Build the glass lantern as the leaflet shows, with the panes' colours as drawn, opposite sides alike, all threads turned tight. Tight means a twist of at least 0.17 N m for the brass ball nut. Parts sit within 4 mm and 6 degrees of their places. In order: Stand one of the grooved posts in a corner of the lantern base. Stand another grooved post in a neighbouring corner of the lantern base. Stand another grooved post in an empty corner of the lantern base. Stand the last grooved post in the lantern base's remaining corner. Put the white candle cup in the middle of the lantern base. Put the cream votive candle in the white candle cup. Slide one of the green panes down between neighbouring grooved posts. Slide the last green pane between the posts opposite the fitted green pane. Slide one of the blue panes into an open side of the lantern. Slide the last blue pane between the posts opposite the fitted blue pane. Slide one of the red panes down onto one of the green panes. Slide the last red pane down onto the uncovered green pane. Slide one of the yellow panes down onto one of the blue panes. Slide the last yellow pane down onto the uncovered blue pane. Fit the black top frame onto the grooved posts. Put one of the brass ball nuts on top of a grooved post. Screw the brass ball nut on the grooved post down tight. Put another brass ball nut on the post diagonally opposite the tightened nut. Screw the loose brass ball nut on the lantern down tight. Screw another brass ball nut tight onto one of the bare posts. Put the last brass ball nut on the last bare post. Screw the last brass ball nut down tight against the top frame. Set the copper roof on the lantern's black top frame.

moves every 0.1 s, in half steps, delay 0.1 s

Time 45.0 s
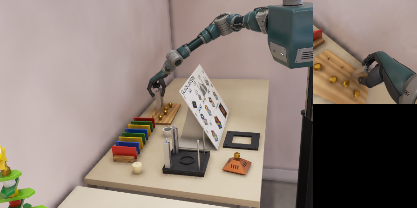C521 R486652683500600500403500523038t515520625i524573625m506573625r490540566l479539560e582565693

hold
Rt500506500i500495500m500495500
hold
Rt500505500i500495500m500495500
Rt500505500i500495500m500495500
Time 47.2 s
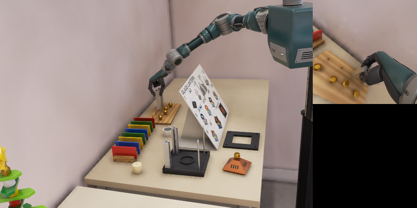C521 R486648683500600500403500523018t515531624i524563625m506563625r491541557l479540552e584564694

R503426476500496500500
R504424454500494500500r500501499l500501499
R503424426500490500500
R502424404500482500500
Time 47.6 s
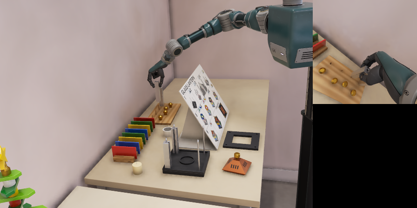C521 R486635678500600500402500521018t515531624i524563625m506563625r490542557l478542552e586561695

R503426388500476500500
R503430382500470500500
R503434382500468500500e465488486
R505436380500466498500
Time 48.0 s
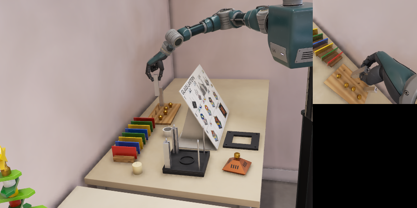C521 R486620656499600500400499504018t515531624i524563625m506563625r490542556l478542551e583559694

R509434380500466500500
R515434381500466500500
R521434383500466500500
R527434383500466500500
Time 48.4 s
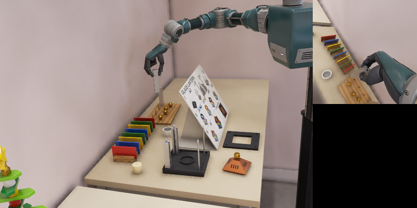C521 R487605628500600501403500476018t515531624i524563625m506563625r490542556l478542551e572557688

R535434385500466500500e455482472
R541434388500466498500e455478472
R549434392500466498500e457478468
R555434394500464500500e458478464
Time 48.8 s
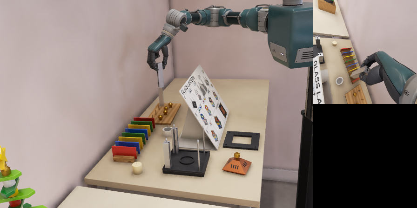C521 R494591604500600501412500453018t515531624i524563625m506563625r490542556l478542551e562553682

R561434397498464500500e460472462
R568436399498466500500
R570438407500468500500
R568444417500470500500
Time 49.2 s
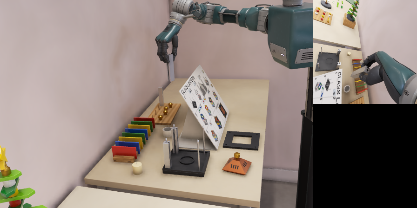C521 R507577582500600500427500432018t515531624i524563625m506563625r490542556l478542551e553546673

R561456425500474500500
R557468432500476500500
R551484438500480498500
R546502444500482498500
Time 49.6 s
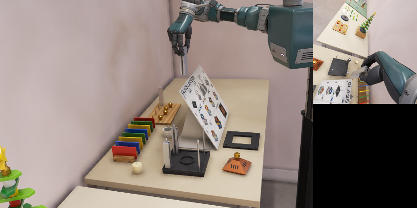C521 R520569567499600501441500419018t515531624i524563625m506563625r490542556l478542551e546542664

R540522450500482500500e481506475
R536542456498480500500e487514483
R534560461498480500500e487530483
R529578467500480500500e487546485
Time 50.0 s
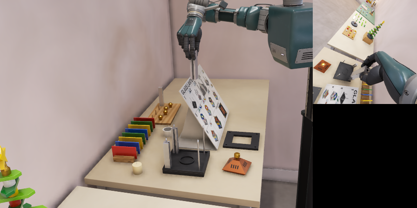C521 R528575557500600500453500412018t515531624i524563625m506563625r490542556l478542551e543545659

R521594473500478500500e490554490
R517608481500478500500
R513608487500482500500
R508600492500488500500
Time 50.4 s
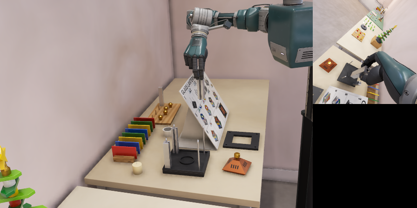C521 R531593552500600501466501406018t515531624i524563625m506563625r490542556l478542551e541554657

R504578494498494500500
R504556496
R502534498500498502500e504514506
hold
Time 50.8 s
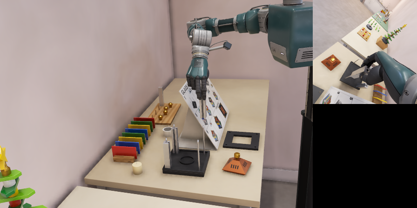C521 R532612551500600500472500404018t515531624i524563625m506563625r490542556l478542551e542565657

R502500498500500500500
hold
hold
hold
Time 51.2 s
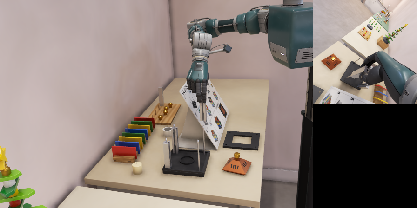C521 R532613551500600500472500404018t515531624i524563625m506563625r490542556l478542551e542565657

R504508498500500502500
R506516496
R506518496500498502500
R504514494500498504500
